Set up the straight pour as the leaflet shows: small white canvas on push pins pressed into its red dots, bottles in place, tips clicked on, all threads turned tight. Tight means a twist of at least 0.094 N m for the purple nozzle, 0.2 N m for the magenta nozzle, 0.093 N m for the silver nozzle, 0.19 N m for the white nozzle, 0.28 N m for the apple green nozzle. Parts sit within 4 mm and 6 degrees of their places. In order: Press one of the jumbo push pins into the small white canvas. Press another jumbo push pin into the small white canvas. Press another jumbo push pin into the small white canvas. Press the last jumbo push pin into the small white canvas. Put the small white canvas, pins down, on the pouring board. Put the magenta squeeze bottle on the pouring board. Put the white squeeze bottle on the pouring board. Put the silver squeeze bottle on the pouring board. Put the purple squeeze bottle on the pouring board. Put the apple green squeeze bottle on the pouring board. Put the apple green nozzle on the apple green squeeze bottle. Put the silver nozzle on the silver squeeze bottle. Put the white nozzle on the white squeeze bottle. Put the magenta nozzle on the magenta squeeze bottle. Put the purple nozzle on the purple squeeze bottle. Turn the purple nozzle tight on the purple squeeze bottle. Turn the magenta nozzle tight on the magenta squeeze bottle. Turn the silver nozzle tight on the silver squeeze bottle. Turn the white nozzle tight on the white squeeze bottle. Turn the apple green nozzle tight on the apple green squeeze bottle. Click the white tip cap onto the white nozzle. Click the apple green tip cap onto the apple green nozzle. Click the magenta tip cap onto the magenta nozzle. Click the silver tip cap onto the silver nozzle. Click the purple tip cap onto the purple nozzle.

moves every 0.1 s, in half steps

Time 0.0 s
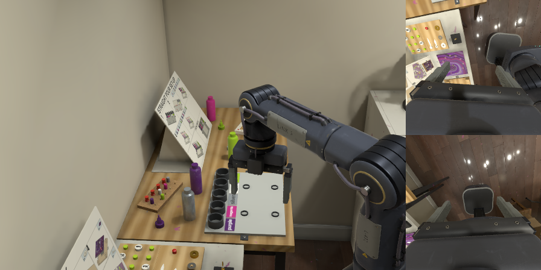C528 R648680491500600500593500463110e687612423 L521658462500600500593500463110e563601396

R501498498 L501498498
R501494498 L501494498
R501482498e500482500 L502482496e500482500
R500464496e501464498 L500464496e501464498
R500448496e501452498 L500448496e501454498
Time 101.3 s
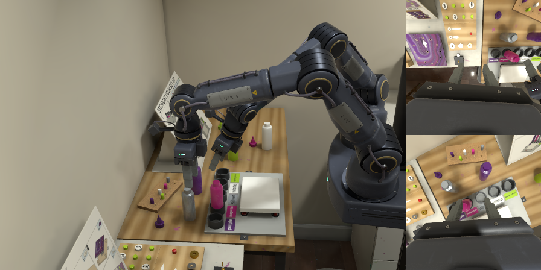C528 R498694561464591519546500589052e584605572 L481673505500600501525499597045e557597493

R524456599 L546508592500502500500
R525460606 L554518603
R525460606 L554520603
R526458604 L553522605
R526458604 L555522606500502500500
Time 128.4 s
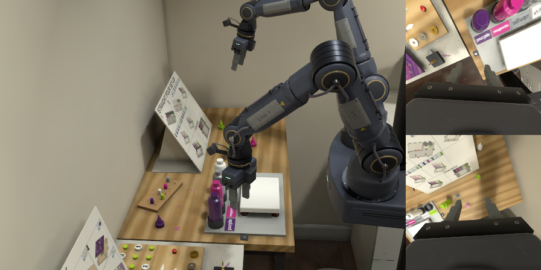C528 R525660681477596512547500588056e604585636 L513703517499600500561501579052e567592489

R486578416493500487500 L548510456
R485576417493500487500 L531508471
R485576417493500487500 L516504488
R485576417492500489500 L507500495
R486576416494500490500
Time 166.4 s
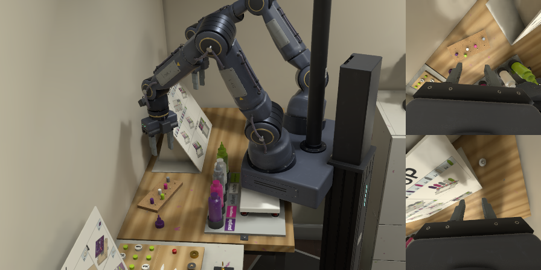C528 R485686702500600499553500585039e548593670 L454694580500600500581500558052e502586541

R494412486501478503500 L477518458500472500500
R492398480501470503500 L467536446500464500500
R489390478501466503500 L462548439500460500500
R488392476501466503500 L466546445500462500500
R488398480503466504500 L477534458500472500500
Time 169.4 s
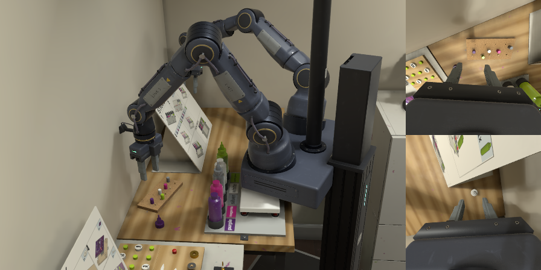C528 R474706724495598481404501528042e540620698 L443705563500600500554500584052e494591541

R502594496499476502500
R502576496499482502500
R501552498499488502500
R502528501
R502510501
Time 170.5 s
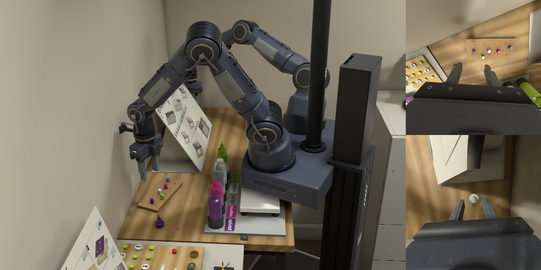C528 R474725723497598479401500514042e536631701 L443705563500600500554500584052e494591541

R503532499
R501542498
R501542498
R500534500
R502524501
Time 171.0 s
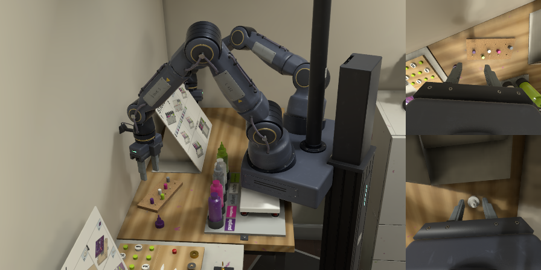C528 R474735723498598479401500514042e535637702 L443705563500600500554500584052e494591541

R503516499
hold
hold
hold
R503498499502500501460
R503500499502500501460
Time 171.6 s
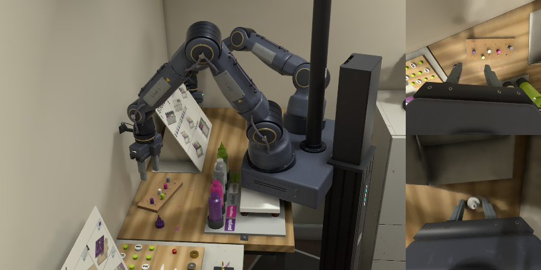C528 R474736723497598479401500514042e534638702 L443705563500600500554500584052e494591541

R502500501500500500460
hold
R500498500499500502468
hold
R503498499
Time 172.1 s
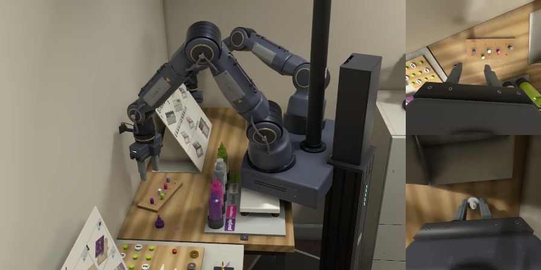C528 R474737723497598479401500514028e534639702 L443705563500600500554500584052e494591541

hold
hold
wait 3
R503490499
R503480499
R507458499
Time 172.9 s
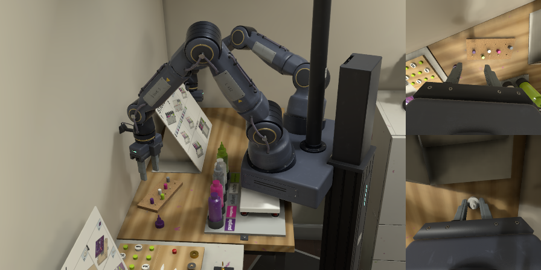C528 R474734723497598479401500514028e535637702 L443705563500600500554500584052e494591541

R512438499
R521416500500496500500
R530402500
R535394498500494500500
R538392497498494499500
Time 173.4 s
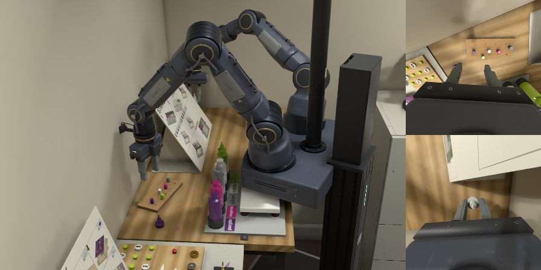C528 R480711723497598480401499510028e543621701 L443705563500600500554500584052e494591541

R537396495499494497500
R536404487499494497500
R531424462500492500500e532442469
R527444437500492500500
R520468411500490500500
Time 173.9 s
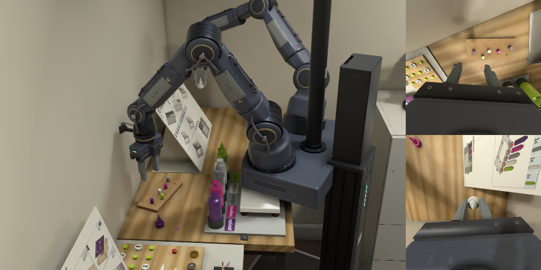C528 R488692714499598480400500505028e553606695 L443705563500600500554500584052e494591541

R518482394500490500500
R516490384498488499500
R516492384498490499500
R516492384500490500500
R516492384500490500500
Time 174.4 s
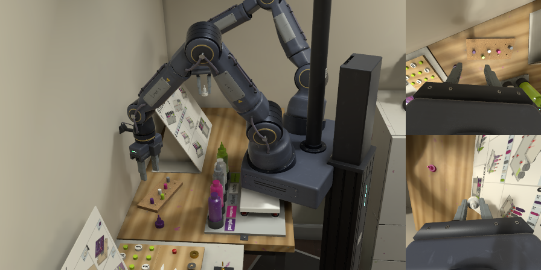C528 R491690688501598480400500496028e559595685 L443705563500600500554500584052e494591541

R515492386500488500500
R516492384498488499500
R518492385498490499500
R516492384500490500500
R516492384500490500500
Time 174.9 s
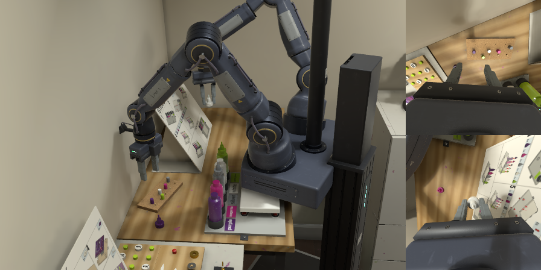C528 R495688655503598480401500485028e560590676 L443705563500600500554500584052e494591541

R515492386499488502500
R516492389497490501500
R516492384498490499500
R519492383498490499500e482492452
R517492387500488500500
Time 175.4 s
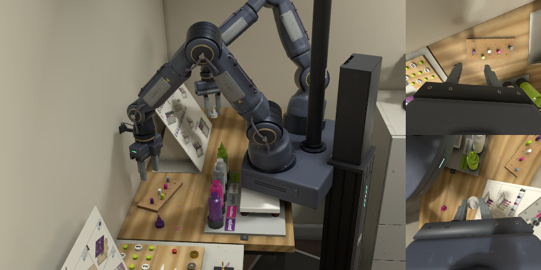C528 R499686626505598480403500476028e557587666 L443705563500600500554500584052e494591541

R515494386499488502500
R514500388500490500500
R511512390500490500500
R508524396500490500500
R506538399497490501500
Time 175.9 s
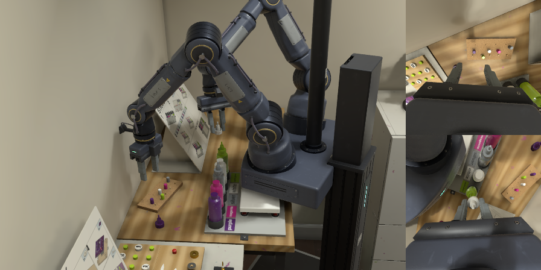C528 R501689597507598481406501467028e549588652 L443706563500600500554500584052e494591541

R504548407497492501500
R502550424499494502500
R502546445499494502500
R501534469
R502522488
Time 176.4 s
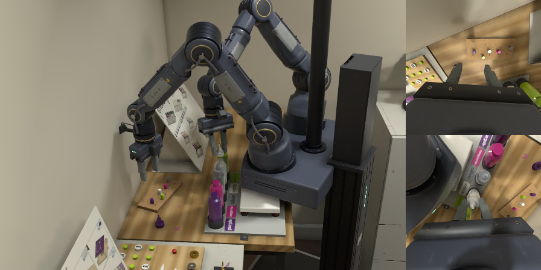C528 R501701582508598481407500462028e539595640 L443706563500600500554500584052e494591541

R502508496
hold
hold
hold
R504504502
R504510505
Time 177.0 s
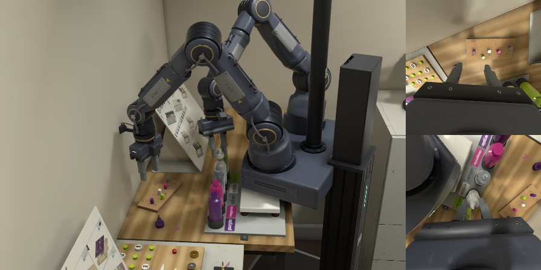C528 R501702582507598480407499462028e539595639 L443705563500600500554500584052e494591541

R504518505
R504522505
R504520502
R502514501500500500511
R502506501
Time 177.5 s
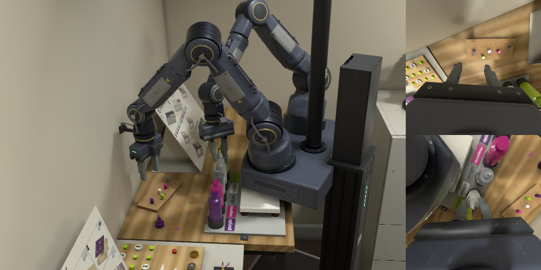C528 R502707583508598481407500462028e536597638 L443706563500600500554500584052e494591541

R502502501
hold
hold
hold
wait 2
R502490501 L502490501
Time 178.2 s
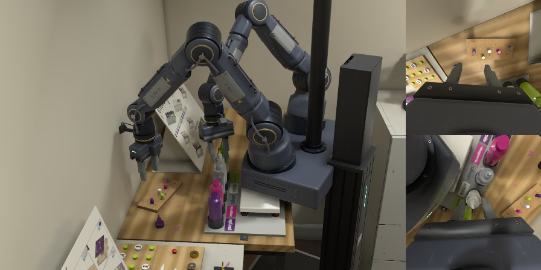C528 R502707583508598481407500462039e536598638 L443705563500600500554500584052e494591541

R502480501 L502480501
R502460501 L504464502
R504442500 L504456502
R504428500e535472507 L504458500
R504426500 L503468499
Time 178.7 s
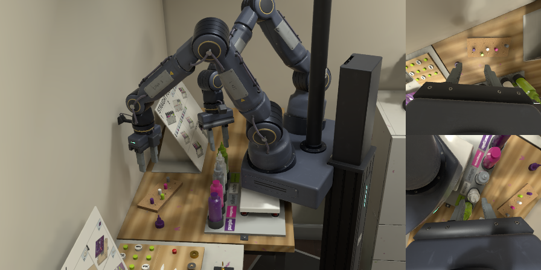C528 R502696583508598480407500463039e542593641 L443697563500600500554500584052e499588540

R502442501 L503482499
R502460501 L502494501
R502480501
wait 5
L504498502
hold
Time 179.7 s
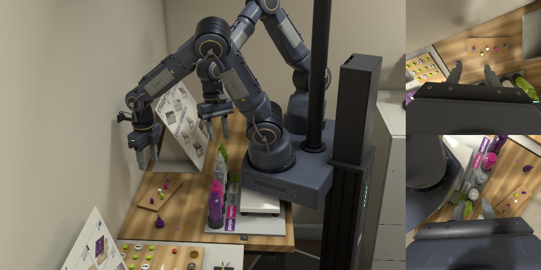C528 R502687583508598481407500462039e545590642 L443696563500600500554500584052e500588540

hold
hold
B497500500
B489500500
B476499499
B462499499
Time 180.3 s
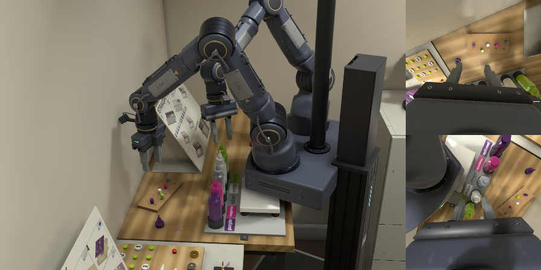C528 R507687580508598480407500463039e549590640 L448696561500600500554500584052e504588537

B451498499
B443498499
B436498499
B433498499
B434498499
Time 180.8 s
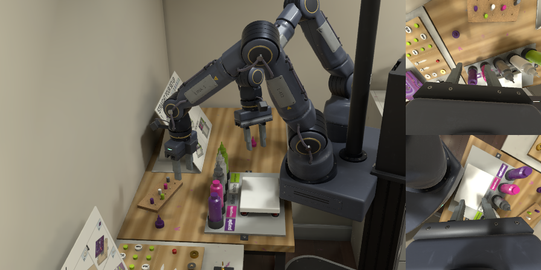C528 R534687564508598481407500463039e575590625 L475696545500600500554500584052e529588523

B435498498
B442498498
B449498499
B459498500
B471499500
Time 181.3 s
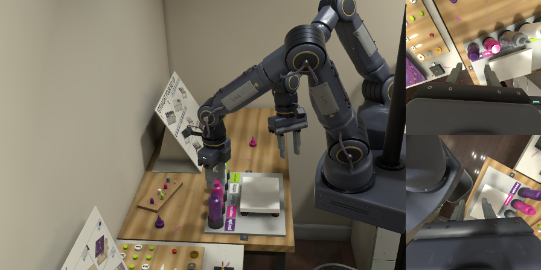C528 R557687550507598481407500463039e599590610 L498695531500600500555500584052e553588508

B484500500
hold
hold
hold
hold
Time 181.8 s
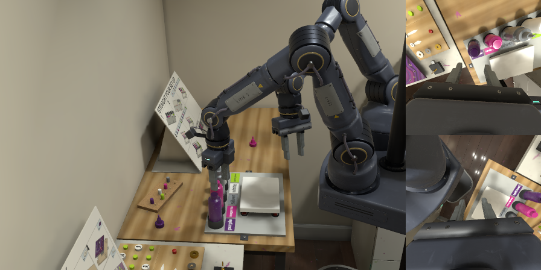C528 R558687549508598480407500463039e602590608 L500696530500600500555500584052e556588506

hold
hold
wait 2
R504492502 L504492502
R505482503500502500500 L504484505
R515472515500512500500 L509480521500496500500
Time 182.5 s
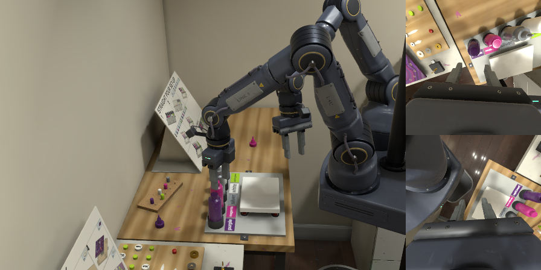C528 R558685549508598480407500464039e603590609 L500694531500600500555500584052e557587506

R524468531502526501500 L515484540500490500490
R542468554504544500500 L523496567500486500500
R555470572506558501500 L528510587500482500500
R563472586507570499500 L534518602500478500500
R566474589507574499500 L535522605500478500500
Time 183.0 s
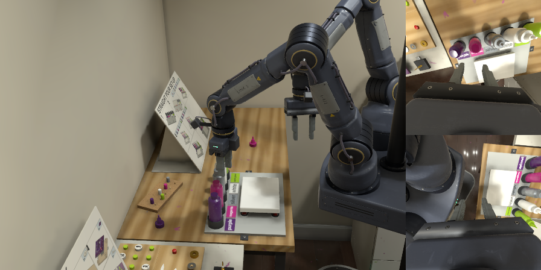C528 R569678564499598482400500504039e622581616 L505695548500600500543500590042e554587511

R569476591505576498500 L535524605500478500500
R571476592506576497500 L534524606500476500500
R569476591507574495500 L535522605502476501500
R569474591507574495500 L533522604502478501500
R571474592506576494500 L535524605502478501500
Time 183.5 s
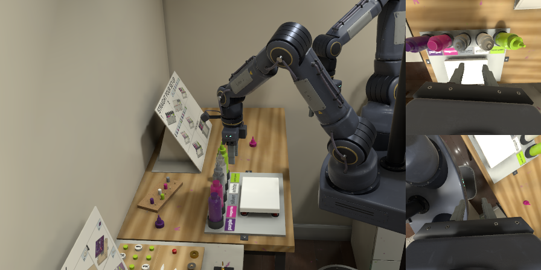C528 R586672587492599490424500565039e651579628 L513701575500600500524500597042e546591527

R573474593506576494500 L536524607500476500500
R571474592506574494500 L535524605500476500500
R573474593504576493500 L534524606502476501500
R572474590504574493500 L533524604502478501500
R572474590502576492500e594550523 L533524604502478501500e499534583
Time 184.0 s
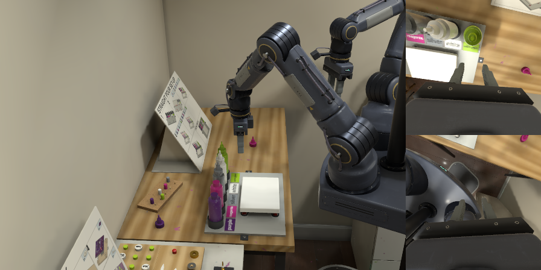C528 R604665611493600498481501598039e679588639 L522708603500600500503500600042e544597549

R570474589502574492500 L534524602500478500500
R570474587502574492500 L532522603502478501500
R566476580502570492500 L533522604502478501500
R559478572501562494500 L532524601502478501500
R544482553500546496500 L533524604502476501500
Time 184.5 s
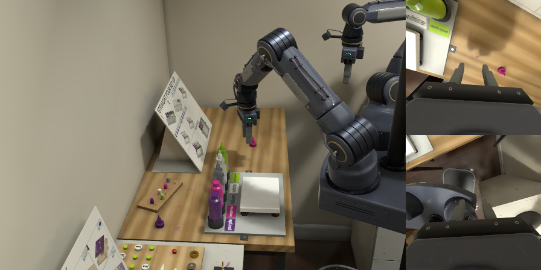C528 R620660632498600500542501591039e699600637 L530714630500600499483501599042e547607571

R530486534500530496500 L533524604502476501500
R514492516502514496500 L532524598502478501500
L528526592502480501500
L524526574502484501500
L516526551500490500500
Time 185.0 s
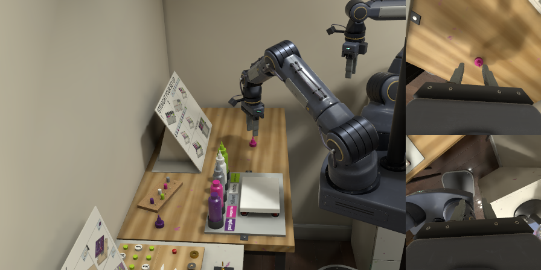C528 R624658638500600500555500584039e702601635 L537721655500600499465500594042e554622590

L508522527501494498500
L503516511
L500506500
L501502498502500501500
hold
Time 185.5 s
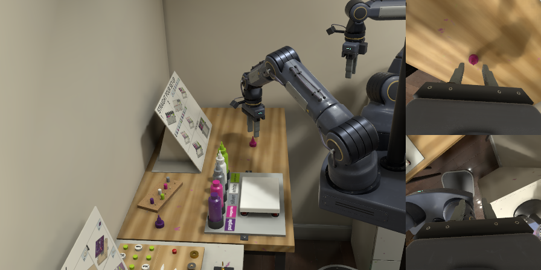C528 R624658637500600500555500584039e702601635 L538725659500600500462500593042e555627593

hold
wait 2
R500498496 L498498495
R499498493
L498498495
hold
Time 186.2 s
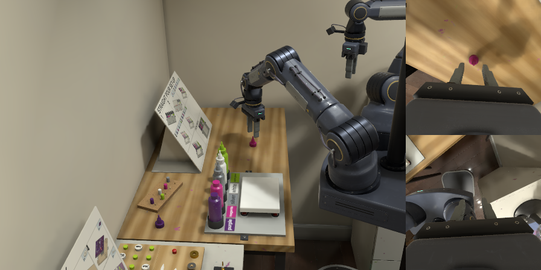C528 R624658637500600500555500584039e702601635 L538725658500600500462500593042e555627593

hold
hold
L501508498
L501518498
L499534497
L499542497
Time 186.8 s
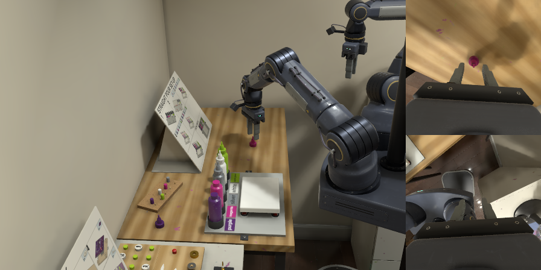C528 R624658637500600500555500584039e702601635 L538728658500600500462500593042e555629594

L499542497
L500534500
L500524500
L501516498
hold
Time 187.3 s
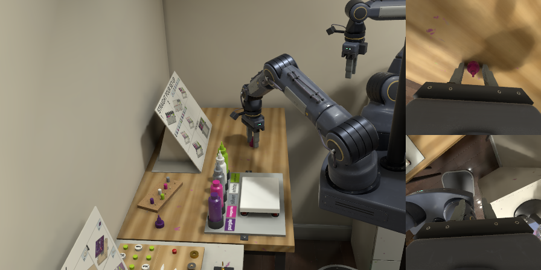C528 R624658637500600500555500584039e702601635 L538737659500600500462500593042e554634596

hold
L502498496500500500460
L501500498500500500460
L501500498500500500460e493504496
hold
L499498497502500501460
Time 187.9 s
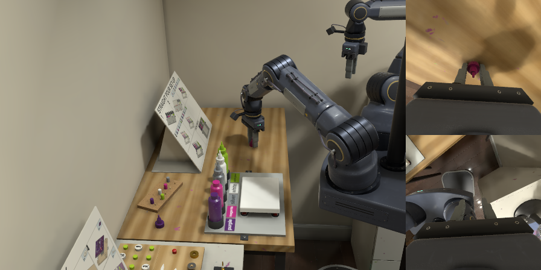C528 R624658637500600500555500584039e702601635 L538737659500600500462500593028e553635595

L499498497
hold
hold
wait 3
L502490496
L501480494
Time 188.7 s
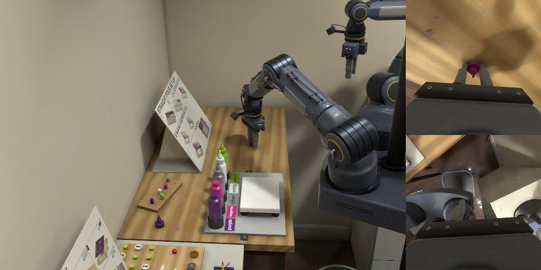C528 R624658637500600500555500584039e702601635 L538736658500600500462500593028e553634595

L502466483500494500500
L506458467500488500500
L510452442500478500500
L513454421498470499500
L512458405498464499500
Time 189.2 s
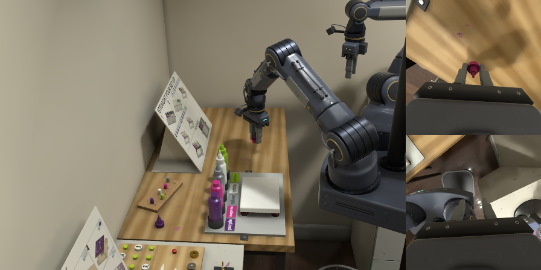C528 R624658637500600500555500584039e702601635 L540726646500600500447500585028e554620588

L511462395500462500500
L507468393500462500500
L503470393498460499500
L499472391498460499500
L497472390500460500500
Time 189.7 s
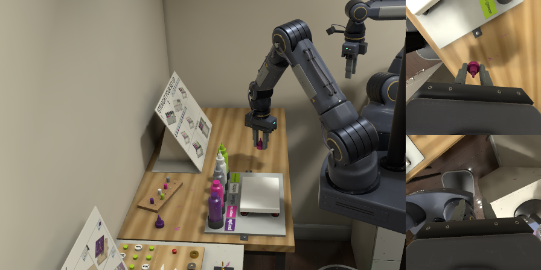C528 R624658637500600500555500584039e702601635 L541719621500600500423500564028e557601573

L497474390500460500500
L496474392498460499500
L494474392498460499500e508458430
L491474393498460499500e507462427
L476474399500460500500e505468430
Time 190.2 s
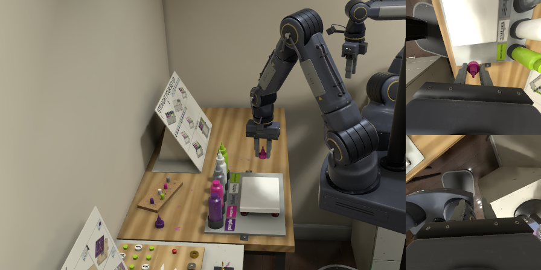C528 R624658637500600500555500584039e702601635 L539712591500600500404500529028e560589555

L461474407499460502500e501476435
L439476418497460501500e492486442
L425476424498460499500e489494449
L418476429500460500500e487498457
L418476429500460500500
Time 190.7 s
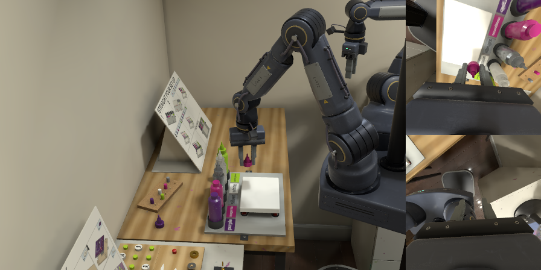C528 R624658637500600500555500584039e702601635 L522705571500600500400500493028e559585540

L419476430499460502500
L418476429499460502500
L418476429499460502500
L422480434500462500500
L436490446500468500500
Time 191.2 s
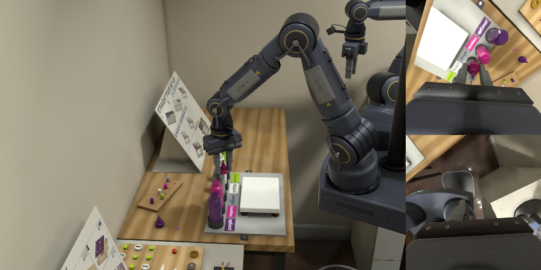C528 R624658637500600500555500584039e702601635 L503700555500600500407500462028e554586533

L455502460500478500500
L475508478499488502500
L491510491
L499508497
L501502498500500500500
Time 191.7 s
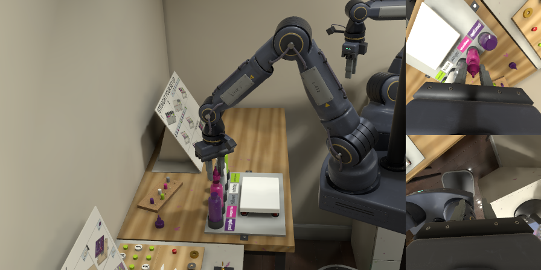C528 R624658637500600500555500584039e702601635 L497702550500600500412500453028e551589534

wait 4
L503500499
L502500501
hold
hold
hold
L503504499
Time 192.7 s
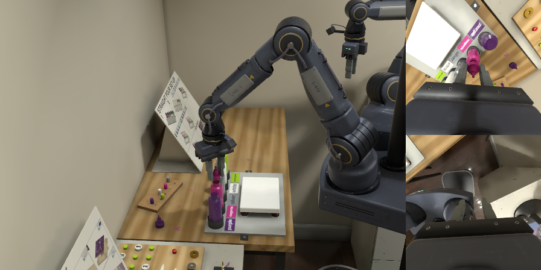C528 R624658637500600500555500584039e702601635 L497702550500600500412500453028e550589534

L503512499
L503520499
L501526498500502500500
L501526498500516500500
L501520498500538500500
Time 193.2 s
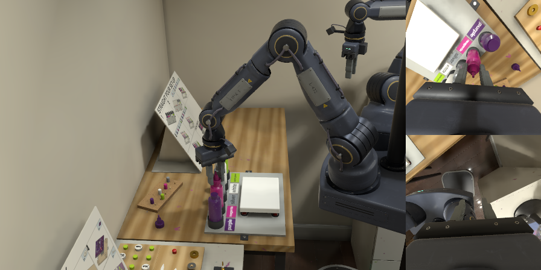C528 R624658637500600500555500584039e702601635 L497707550500600499410500456028e547591536

R501500498 L503512499502568501500
L504510497502592501500
L504510497500606500500
L503510499500612500500
L503510499500612500500
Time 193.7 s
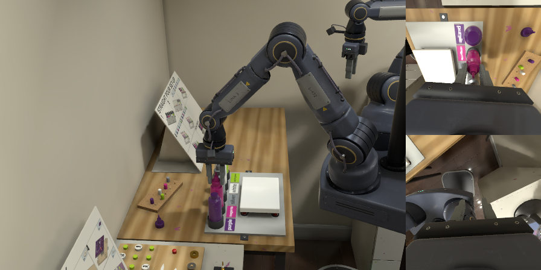C528 R624658637500600500555500584039e702601635 L497708550499600500405499532028e546591529

L503510499500612500500
L503510499501610498500
L501510498501612498500
L504510497501612498500e484512467
L504510497500612500500
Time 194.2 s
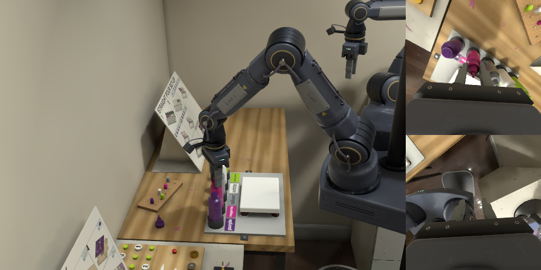C528 R624658637500600500555500584039e702601635 L497708550500600500465500594028e543593521

L504510497500612500500
L504510497501612498500
L504510497501610498500
L504510497501610498500
L504510497500612500500
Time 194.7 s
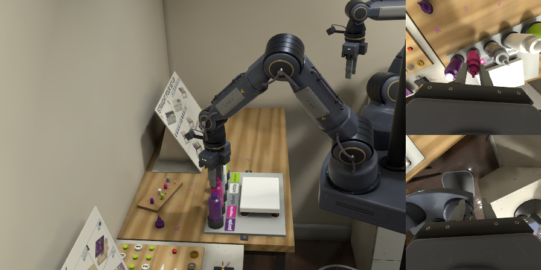C528 R624658637500600500555500584039e702601635 L497708550499600500566500575028e542595515

L503510499500612500500
L503510499499612497500
L501510498499612497500
L502510496501612498500
L504510497500612500500
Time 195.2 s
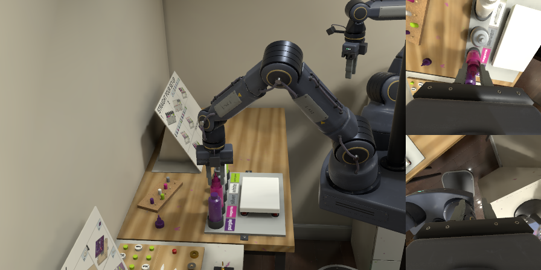C528 R624658637500600500555500584039e702601635 L497708550500600500599500488028e540598510

L504510497500614500500
L504510497500610500500
L501510498499610497500e486522475
L501508498498612499500e486522475
L503504499500610500500
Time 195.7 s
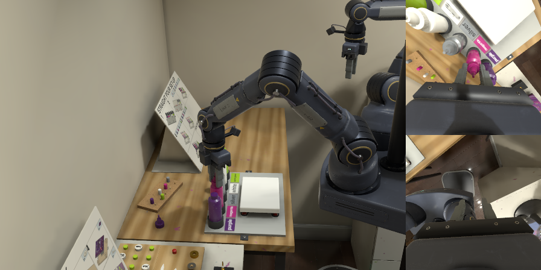C528 R624658637500600500555500584039e702601635 L497708550500600500544500410028e538601504

L504502497500604500500
L503500499500586500500
L501498498500560500511
L501498498500532500500
L501498498498512499500
